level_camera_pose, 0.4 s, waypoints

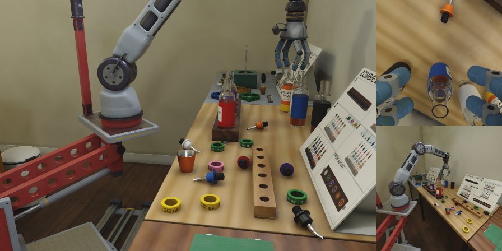R 370 161 1176, 1 100 0, -42 0 91, 60, tips 19 -38 147, 18 38 147, -18 38 147, -18 -38 147. Base. Camera 400, 0 31 95, 100 1 0
R592540544501600500458500591060t500500500i500500500m500500500r500500500 B500500500

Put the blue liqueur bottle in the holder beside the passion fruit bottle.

R605558550501600500459500591060i500499500
